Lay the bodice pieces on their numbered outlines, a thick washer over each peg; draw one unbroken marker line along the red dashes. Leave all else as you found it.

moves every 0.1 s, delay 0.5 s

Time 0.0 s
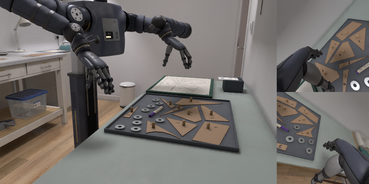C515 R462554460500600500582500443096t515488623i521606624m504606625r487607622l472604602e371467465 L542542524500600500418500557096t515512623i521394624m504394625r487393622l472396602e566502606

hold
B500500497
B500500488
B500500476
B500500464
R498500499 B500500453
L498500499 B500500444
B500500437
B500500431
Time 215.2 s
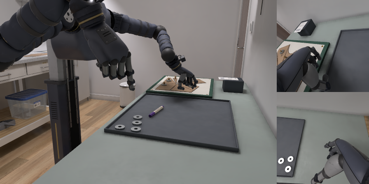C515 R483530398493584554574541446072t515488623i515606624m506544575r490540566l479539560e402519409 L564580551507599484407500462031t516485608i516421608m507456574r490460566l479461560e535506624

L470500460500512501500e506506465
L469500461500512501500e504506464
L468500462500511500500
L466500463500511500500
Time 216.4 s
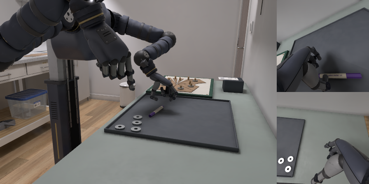C515 R483530398493584554574541446072t515488623i515606624m506544575r490540566l479539560e402518409 L523580499498599483401500514031t516485608i516421608m507456574r490460566l479461560e539516576

L481513487500505500500
L491515494
L498512499
L500506501
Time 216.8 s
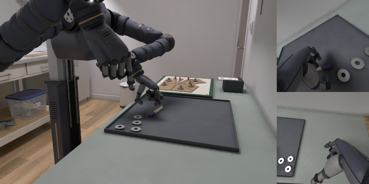C515 R483530398493584554574541447072t515488623i515606624m506544575r490540566l479539560e402519409 L505580485495599484405500531031t516485608i516421608m507456574r490460566l479461560e533519560

L500502501
hold
hold
L501506500
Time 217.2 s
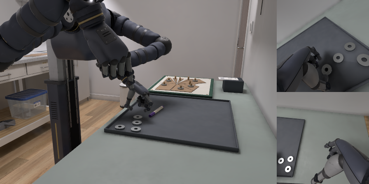C515 R483530398493584554574541447072t515488623i515606624m506544575r490540566l479539560e402519409 L498586480494599484407500537031t516485608i516421608m507456574r490460566l479461560e530523556

L501512500
L500514500
L499513500
L500508500e499501499
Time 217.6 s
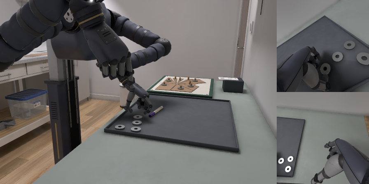C515 R483530398493584554574541447072t515488623i515606624m506544575r490540566l479539560e402519409 L498587480494599484407500536031t516485608i516421608m507456574r490460566l479461560e530523556

hold
hold
Lt500498499i500504499
Lt500496499i500505499
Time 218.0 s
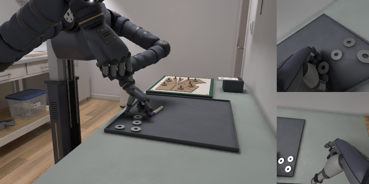C515 R483530398493584554574541447072t515488623i515606624m506544575r490540566l479539560e402519409 L498592480494599484407500536031t516485608i516421608m507456574r490460566l479461560e528526557

Lt500495499
Lt501495500i501505500
Li501505500
L500500500i501505500
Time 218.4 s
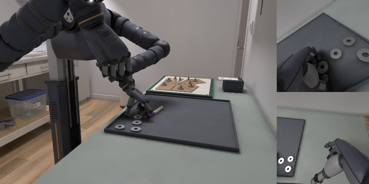C515 R483530398493584554574541447072t515488623i515606624m506544575r490540566l479539560e402519409 L498593480494598484407500536030t516484607i516422608m507456574r490460566l479461560e528526556

Lt500502500i500501500
Lt500499499i500502499m500500499r500500499l500500499
L500499500t499498499m500500497r500500497l501500497
L500494500t500496499i501504499
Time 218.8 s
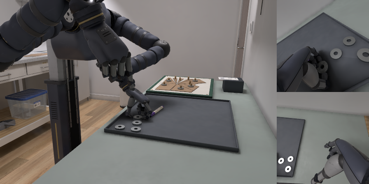C515 R483530398493584554574541447072t515488623i515606624m506544575r490540566l479539560e402519409 L498593480494599484407500536022t517479606i517428608m507456574r490460566l479461560e528526556

L500487500t500496499m500500497r500500497l501500497
L500478500i500505499m500500497r500500497l500500497
L501471501m500500497e507485500
L505474504500499501500m500500497r500500497l500499498e508485503
L511482509500498501500m500500497r499499498l500499498e509488509
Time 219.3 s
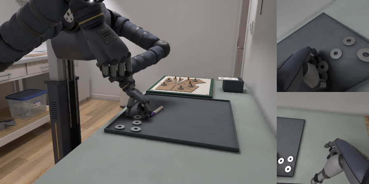C515 R483530398493584554574541447072t515488623i515606624m506544575r490540566l479539560e402519409 L498592480494598484407500536021t516479606i517429607m507456572r490460563l479461557e528525556

L521491517500496500500
L531497524500493500500m500500498r500499499l500499499
L537500531500491500500e513494536
L540500535500491500500e513491540
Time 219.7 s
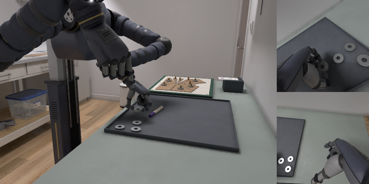C515 R483530398493584554574541447072t515488623i515606624m506544575r490540566l479539560e402518409 L499581480494598484407500536020t517478606i517430608m507456568r491460560l479461554e531520557

L540500536500491500500r499499499e511491543
L539500536500490500500e508491542
L538500537500490500500e505491541
L536500538501491500500e502492540
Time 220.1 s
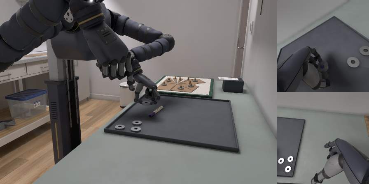C515 R483530398493584554574541447072t515488623i515606624m506544575r490540566l479539560e402518409 L511579490495598483404500527020t517478606i517429608m507456565r490459558l479459553e537517569

L535500539501490500500e500492541
L533500539500490500500e498491540
L531500539500490499500e496492539
L530499539500491499500e494491537
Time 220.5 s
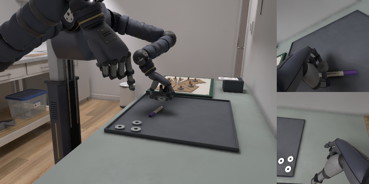C515 R483530398493584554574541447072t515488623i515606624m506544575r490540566l479539560e402519409 L529579506497598482401500513020t517478606i517429608m507456565r490458558l478459552e541513588

L529499540500491500500e492490537
L528500541500490500500e490492535
L526500542500490500500e489491532
L525500542501490500500
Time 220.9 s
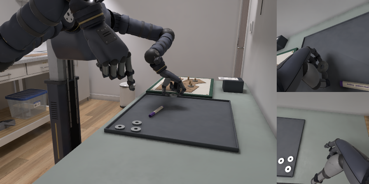C515 R483530398493584554574541447072t515488623i515606624m506544575r490540566l479539560e402519409 L546579525501598483400500496020t517478606i517429608m507456565r490458558l478459552e540510605

L523500543501490500500
L522500543500490500500
L521500544500490500500
L519500545500491500500e483491527
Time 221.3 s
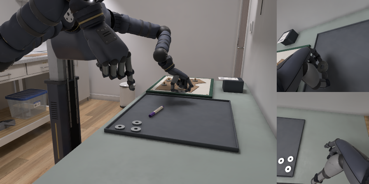C515 R483530398493584554574541447072t515488623i515606624m506544575r490540566l479539560e402519409 L557579541503598483401500483020t517478606i517429608m507456565r490458558l478459552e536505621

L517500545500491500500e483490525
L517499545500490499500e483491523
L515499546500490499500
L513500547500490500500
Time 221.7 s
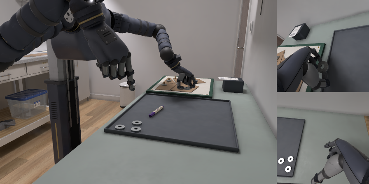C515 R483530398493584554574541447072t515488623i515606624m506544575r490540566l479539560e402519409 L567579560505599484405500468020t517478606i517429608m507456565r490458558l478459552e529503634

L512500547500490500500
L511500547501491500500
L510499548501491500500
L508499549500490500500
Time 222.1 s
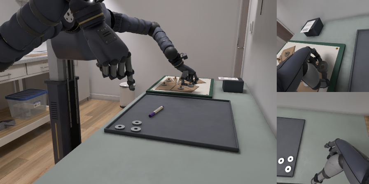C515 R483530398493584554574541447072t515488623i515606624m506544575r490540566l479539560e402519409 L575579580508598484411500455020t517478606i517429608m507456565r490458558l478459552e521499645

L507500550500490500500
L506500549500490500500
L504500546500491500500
L502501541500492500500
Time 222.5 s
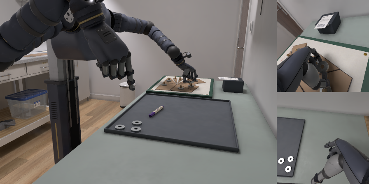C515 R483530398493584554574541447072t515488623i515606624m506544575r490540566l479539560e402519409 L580580601510599486418500443020t517478606i517429608m507456565r490458558l478459552e513497653

L501504529500494500500
L501505518
L500504508501499499500
L500501502
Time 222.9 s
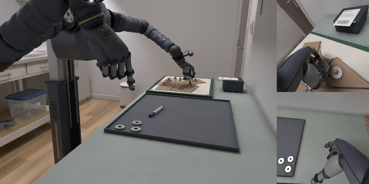C515 R483530398493584554574541447072t515488623i515606624m506544575r490540566l479539560e402519409 L583580622512599487427500431020t517478606i517429608m507456565r490458558l478459552e505496659

hold
hold
L502500496
L504500491
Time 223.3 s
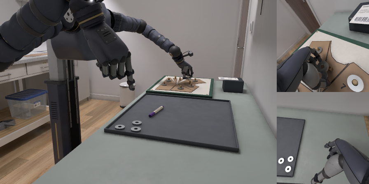C515 R483530398493584554574541447072t515488623i515606624m506544575r490540566l479539560e402519409 L583582631513598488431500427020t517478606i517429608m507456565r490458558l478459552e502495661

L505500489
L505500489e509499495
L503503494e507498496
L501507498
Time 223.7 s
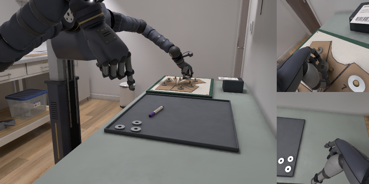C515 R483530398493584554574541447072t515488623i515606624m506544575r490540566l479539560e402519409 L584582631513598488431501427020t517478606i517429608m507456565r490458558l478459552e503495660

L499512500
L499515501
L500513500
L500509500t499498500i501504499
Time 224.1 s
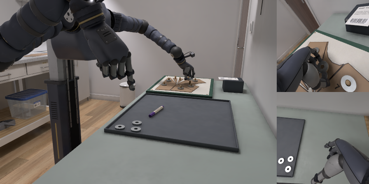C515 R483530398493584554574541446072t515488623i515606624m506544575r490540566l479539560e402519409 L586582627513598488431501427020t517478606i517429608m507456565r490458558l478459552e507496658

L500504500t500499500i500501500
Lt500501500i500499500
Lt500502500i500498500
Lt500503500i500498500
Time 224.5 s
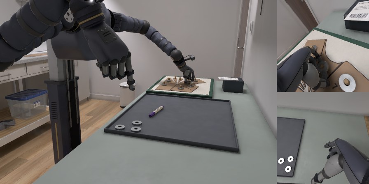C515 R483530398493584554574541447072t515488623i515606624m506544575r490540566l479539560e402519409 L585588627513598488431501427020t517478606i517429608m507456565r490458558l478459552e509497657

hold
Li500498500m500500501r500500501l500500501
L500494500m500501504r500500503l500501502
L500487500m500501506r500500503l500501504
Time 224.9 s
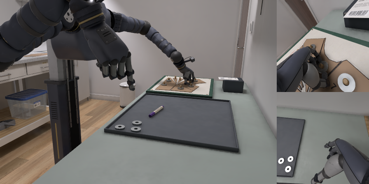C515 R483530398493584554574541447072t515488623i515606624m506544575r490540566l479539560e402519409 L586589627513598488431501427022t517479607i517428608m507456565r490458558l478459552e509498656

L499479500i500500499m500500506r500500504l501501504
L500476501499499501500t500496500i500505500m499500506r500501506l501501505
L500483505500497501500t500495500i500505500
L502492511501494501500i500505500m500500502
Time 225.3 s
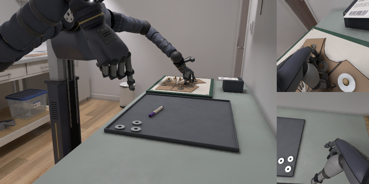C515 R483530398493584554574541447072t515488623i515606624m506544575r490540566l479539560e402519409 L586588627513598489431501427025t517481607i517426608m507456566r490459559l478459553e509497656

L503498518501489503500i501505500
L504500525501485504500t500498500
L504500529501484504500t500498500
L504500531502483504500t501497500
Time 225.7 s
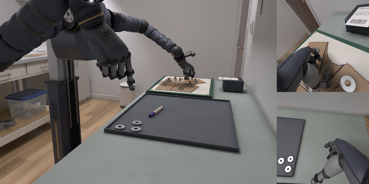C515 R483530398493584554574541447072t515488623i515606624m506544575r490540566l479539560e402519409 L585579628513599489433500426020t517478607i517429608m506457574r490460565l479461559e506495659

L504500531502482504500t500500499i500501499
L504500531502481504500t500499499i500504499m500500498r500500499l500500499
L505500531502481504500t500498500i500501500m500499500r501500500l501500500
L505500531502482504500t500498500i500501500m500499500e513500490
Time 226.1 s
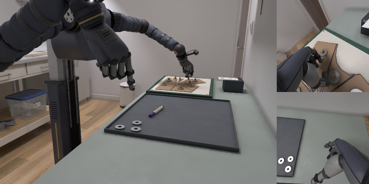C515 R483530398493584554574541446072t515488623i515606624m506544575r490540566l479539560e402519409 L587579638510599492449498414014t517475607i518434608m506457575r490460566l479461560e507495658

L504501529502483504500i500498500m500500501r500500501
L504501526502485503500
L502504519501489502500
L501506511501494501500
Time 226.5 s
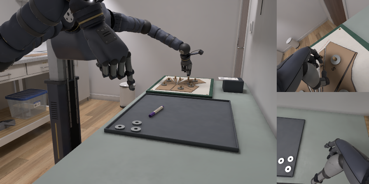C515 R483530398493584554574541446072t515488623i515606624m506544575r490540566l479539560e402519409 L589579652505600497476498403011t517473606i518436607m506457573r490460566l479461559e511497655

L500505505501497501500
hold
hold
hold
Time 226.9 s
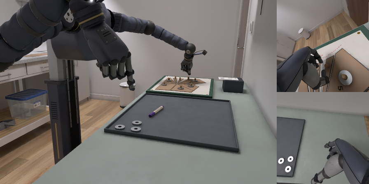C515 R483530398493584554574541447072t515488623i515606624m506544575r490540566l479539560e402519409 L590580663501600499497499400011t517472606i518434607m506457574r490460566l479461560e517498650

L500506500
L500512500
L500515499
L500514500
L500508500
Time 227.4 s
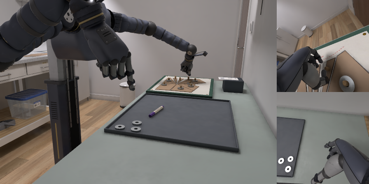C515 R483530398493584554574541447072t515488623i515606624m506544575r490540566l479539560e402519409 L590581664500600500500500400011t517472606i518434607m507457574r490460566l479461560e518499649

hold
hold
Lt500496500i500504500
Lt500495500
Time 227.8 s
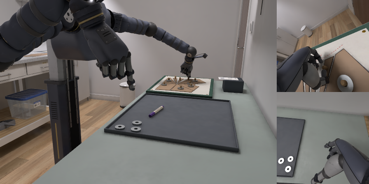C515 R483530398493584554574541446072t515488623i515606624m506544575r490540566l479539560e402519409 L590587664500600500500500400011t517472606i518434607m507457574r490460566l479461560e519501647

Li500505500
Li500505500
Li500505500
Lt500498500i500505500
Li500501500
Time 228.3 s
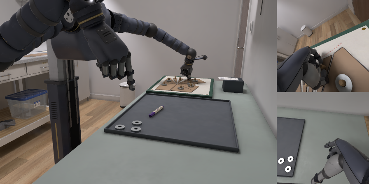C515 R483530398493584554574541447072t515488623i515606624m506544575r490540566l479539560e402519409 L590588664500600500500500400008t517470606i518436607m507457574r490460566l479461560e519501647

Lt501501499m500500499r500500499l500500499
Lm500500498r500500498l500500498
Lt500500499i500502499
Lt500499500m500500498r500500498
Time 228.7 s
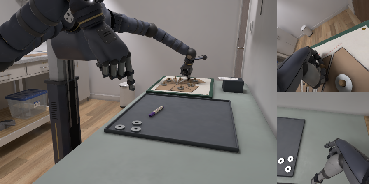C515 R483530398493584554574541447072t515488623i515606624m506544575r490540566l479539560e402519409 L590588664500600500500500400003t517467606i518442608m507457574r490460566l479461560e519501647

hold
hold
Ll500500499
hold
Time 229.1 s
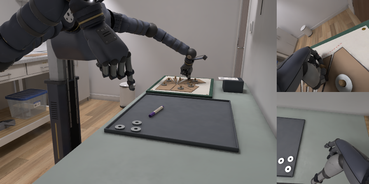C515 R483530398493584554574541447072t515488623i515606624m506544575r490540566l479539560e402519409 L590588664500600500500500400003t518468606i518442608m507457573r490460565l479461558e519501647

hold
L500497500
L500492500
L498491500501499500500
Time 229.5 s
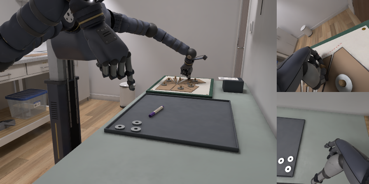C515 R483530398493584554574541447072t515488623i515606624m506544575r490540566l479539560e402519409 L590588664500600500500500400002t518467606i518442608m507457572r490460564l479461558e519501647

L494495499503497500500
L492498499503496500500
L493499500503496500500
L496499500
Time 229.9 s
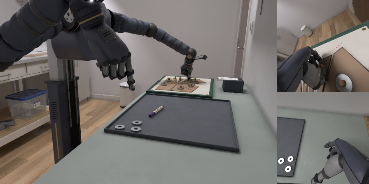C515 R483530398493584554574541447072t515488623i515606624m506544575r490540566l479539560e402519409 L590586664500600500500500400002t518467606i518442608m507457571r490460563l479461557e519501648

L498500500501499501500
hold
L500500500500500500500
L500500500
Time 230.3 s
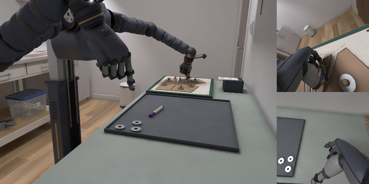C515 R483530398493584554574541447072t515488623i515606624m506544575r490540566l479539560e402519409 L588585664500600504505504400002t518467606i518442608m507457571r490460563l479461557e518500648

L500502500499501502500
L499506500497501505500
L500507500497501505500
L500506499
L500503500
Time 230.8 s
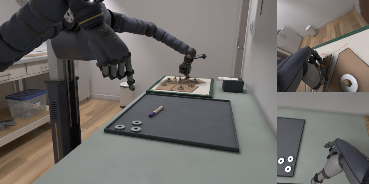C515 R483530398493584554574541447072t515488623i515606624m506544575r490540566l479539560e402519409 L587585664499600505506505400002t518467606i518442608m507457571r490460563l479461557e518500648

hold
hold
hold
Li500501500
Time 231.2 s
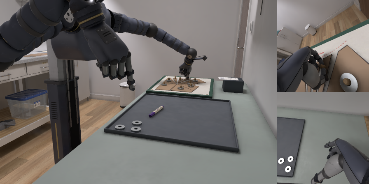C515 R483530398493584554574541446072t515488623i515606624m506544575r490540566l479539560e402519409 L587587664494600502504502400002t518467606i518442608m507457571r490460563l479461557e520502646

L500500500
Li500500499
Lt500502500i500498500
Lt500504502i500497500
Lt500505501i500496500
